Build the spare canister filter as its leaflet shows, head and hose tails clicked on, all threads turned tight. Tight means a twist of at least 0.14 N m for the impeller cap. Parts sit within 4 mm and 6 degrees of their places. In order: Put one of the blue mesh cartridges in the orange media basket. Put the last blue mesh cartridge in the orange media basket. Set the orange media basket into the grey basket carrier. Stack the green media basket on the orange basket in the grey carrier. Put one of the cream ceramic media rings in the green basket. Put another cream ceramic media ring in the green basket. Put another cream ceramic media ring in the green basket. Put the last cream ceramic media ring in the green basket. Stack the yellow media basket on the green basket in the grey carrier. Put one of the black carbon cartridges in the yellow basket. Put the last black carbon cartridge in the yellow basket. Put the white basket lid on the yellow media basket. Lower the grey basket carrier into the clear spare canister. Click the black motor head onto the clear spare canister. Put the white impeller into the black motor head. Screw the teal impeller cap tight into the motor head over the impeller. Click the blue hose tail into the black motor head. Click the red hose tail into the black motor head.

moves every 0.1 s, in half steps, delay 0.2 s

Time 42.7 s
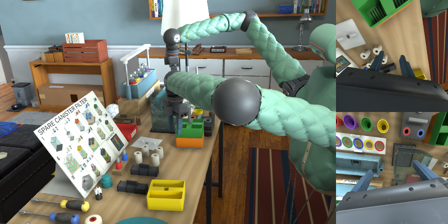C523 R502617637500600500508500400110e611557701 L498645542497600497563500423044e541568426

L447534513504484498500
L465532511
L482526504502498502500
L492516501
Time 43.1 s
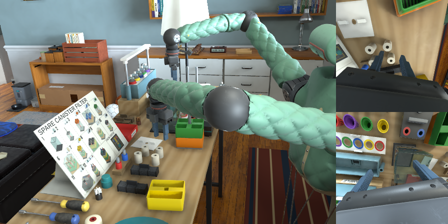C523 R502617637500600500508500400110e611557701 L484652545500600500576500435044e537574431

L500510500
L502504498500500500500
hold
hold
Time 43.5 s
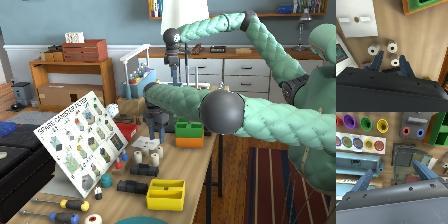C523 R502617636500600500508500400110e611557701 L481656546500600500577501436044e535577433

hold
hold
hold
L506516501
L508532505
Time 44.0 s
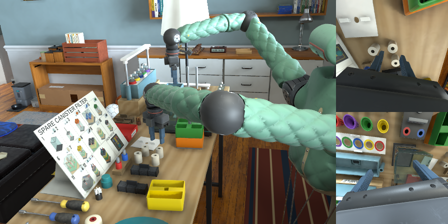C523 R502617637500600500508500400110e611557701 L481657546500600500577500436044e535577433

L508540505
L506538503
L504530498
L502520498e493510513
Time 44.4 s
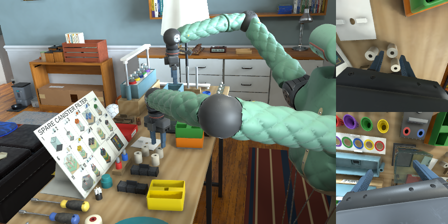C523 R502617637500600500508500400110e611557701 L482663547500600500577500436044e534580434

L502510498500500500500
hold
hold
hold
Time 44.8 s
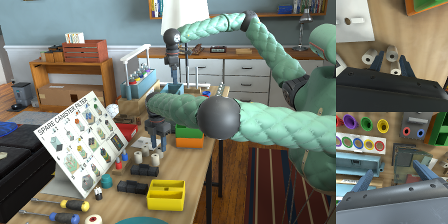C523 R502617636500600500508500400110e611557701 L482667547500600500577500436044e533581435

hold
L502500498500500500484
hold
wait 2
L502492498
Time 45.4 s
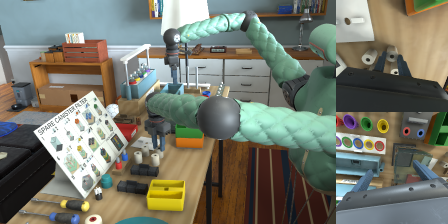C523 R502617636500600500508500400110e611557701 L482667547500600500577500436030e533581435

L502476498
L502456496
L502438496
L510426501500498500500
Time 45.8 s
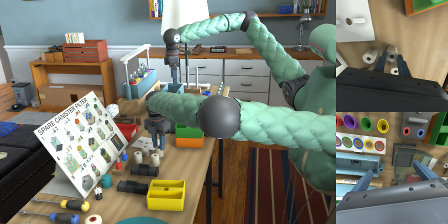C523 R502617637500600500508500400110e611557701 L482665547500600500577500436030e533580434

L522418506500492500500e513460513
L539424514500486500500
L558432522500478500500
L572442527500472500500
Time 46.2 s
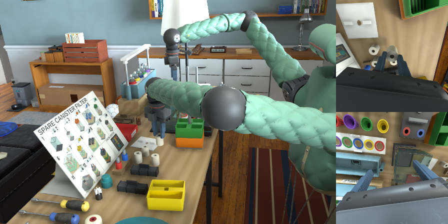C523 R502617636500600500508500400110e612557701 L484649547500600500579500438030e537573434

L583452532500468500500e518452524
L585466532500468500500e518454526
L589472533500466500500e517456528
L584482530500470500500e513466529
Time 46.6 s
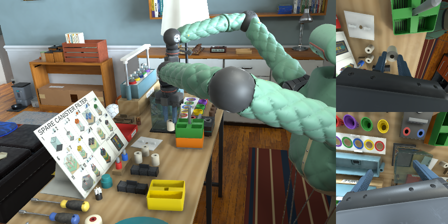C523 R502617637500600500508500400110e611557701 L498636554500600500589500455030e542561436

L580492530500474500500e509470531
L568502524500480498500e505480529
L554510519502486498500
L537516512502492500500
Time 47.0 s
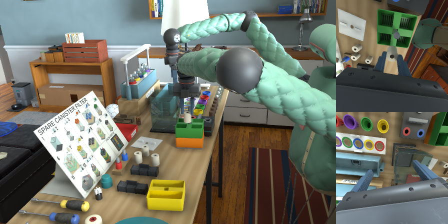C523 R502617637500600500508500400110e611557701 L516632561499600499597501477030e546551440

L520516506500498500500
L508512501
hold
hold
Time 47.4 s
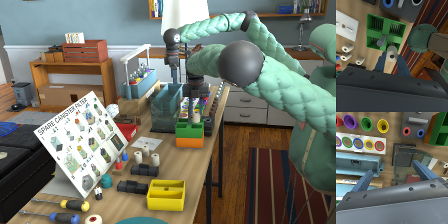C523 R502617637500600500508500400110e611557701 L524634564500600500599500483030e547549443

hold
hold
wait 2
L502514496
L502526496
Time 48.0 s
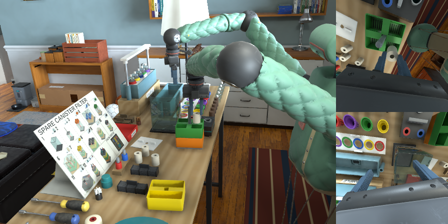C523 R502617637500600500508500400110e611557701 L524635565500600500599500483030e547550444

L502528498
L502526498
L504530498
L504534498
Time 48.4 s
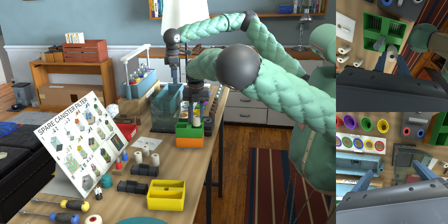C523 R502617637500600500508500400110e611557701 L524639564500600500599500483030e545552444

L502534498e489514513
L500530498
L502522498
L504514498
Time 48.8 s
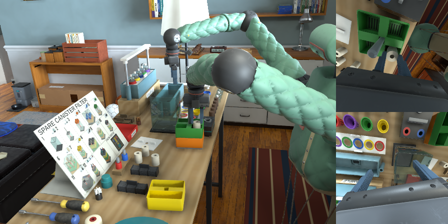C523 R502617637500600500508500400110e611557701 L525646564500600500599500483030e544554445

L502506496
hold
L502500498
hold
